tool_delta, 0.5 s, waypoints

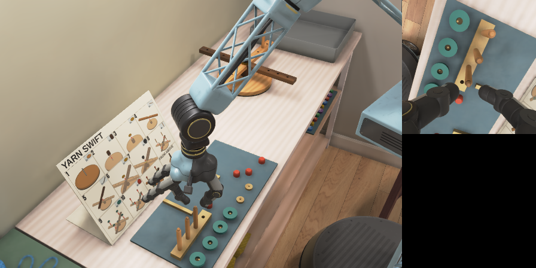R -22 861 732, 0 100 0, -98 0 18, 26, tips 0 -26 176, 30 124 157, 0 23 178, -30 125 156. Base. Camera 1006, 0 65 76, 100 1 0

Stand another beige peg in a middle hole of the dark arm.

R500500536500500500493t500505500i500500500m500495500r500500500 B500500500
